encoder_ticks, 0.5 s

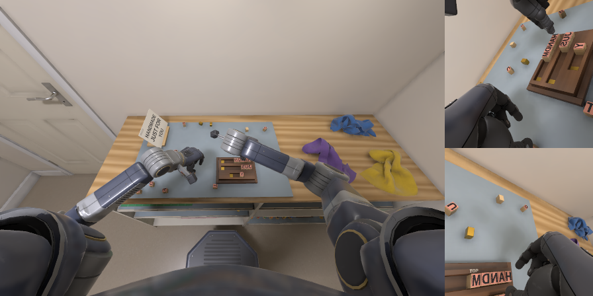R joints 22 50 -81 97 13 -112 88, 468 -107 100, -8 -11 -99, 83 -56 0, 16, tips 15 25 124, 15 69 125, 6 44 74, -10 40 66, -22 39 60. L joints 69 46 -104 117 33 -62 17, 415 112 87, 5 0 -100, -82 58 -4, 16, tips 15 -25 124, 15 -69 125, 6 -44 74, -10 -41 65, -21 -39 60. Torso joints 662. Base. Head 0 54. Camera 106 2 663, 58 0 -82, 0 -100 0
2295,2618,1123,3155,2197,772,3054,16,15,25,124,15,69,125,6,44,74,-10,40,66,-22,39,60,2833,2575,865,3383,2426,1346,2237,16,15,-25,124,15,-69,125,6,-44,74,-10,-41,65,-21,-39,60,662,0,0,2048,2047,2668

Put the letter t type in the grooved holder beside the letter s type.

2038,2889,926,2953,2755,732,3599,16,15,25,124,15,69,125,6,44,74,-10,40,66,-21,39,60,3022,2782,805,3354,2849,1501,1809,16,15,-25,124,15,-68,125,6,-44,75,-10,-40,65,-21,-40,59,663,0,0,2048,2047,2667
